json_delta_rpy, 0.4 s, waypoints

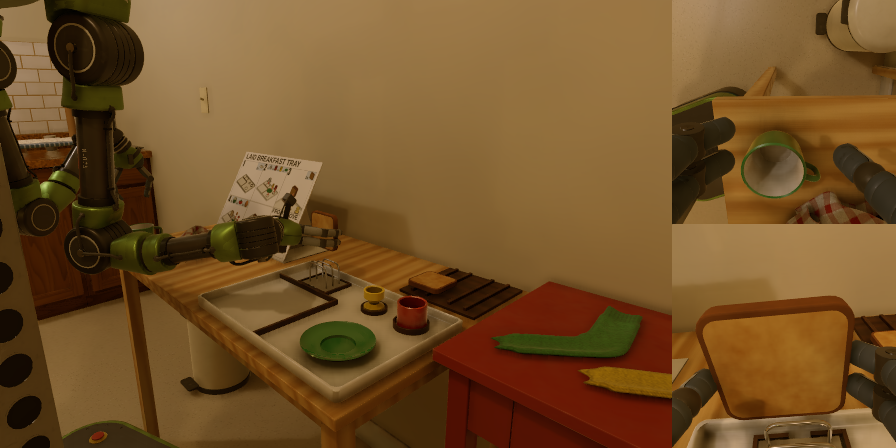R 394 -500 895, 91 -33 -24, -34 -94 0, 81, tips 0 -51 145, 12 47 147, -12 47 146. L 463 247 911, 0 0 -100, 90 -44 0, 63, tips 0 41 145, 12 -40 147, -12 -39 147. Base. Camera -488 -1026 1201, 84 47 -27, 48 -88 -2

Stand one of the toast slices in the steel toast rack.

{"right": {"position": {"x": -1.6, "y": -6.5, "z": -21.0}, "rotation": {"roll": 0.2, "pitch": -0.4, "yaw": 0.0}, "grip": 0.53, "thumb": {"thumb_x": 0.0, "thumb_y": 2.8, "thumb_z": 0.3}, "index": {"index_x": 0.0, "index_y": -2.5, "index_z": 0.1}, "middle": {"middle_x": 0.0, "middle_y": -3.3, "middle_z": 0.0}}, "left": {"position": {"x": 0.0, "y": 0.4, "z": -0.1}, "grip": 0.51, "thumb": {"thumb_x": 0.0, "thumb_y": 0.2, "thumb_z": 0.0}, "index": {"index_x": 0.0, "index_y": -0.3, "index_z": 0.0}, "middle": {"middle_x": 0.0, "middle_y": -0.1, "middle_z": -0.1}}, "base": {"forward": 0.0, "left": -0.1, "turn_left": 0.0}}
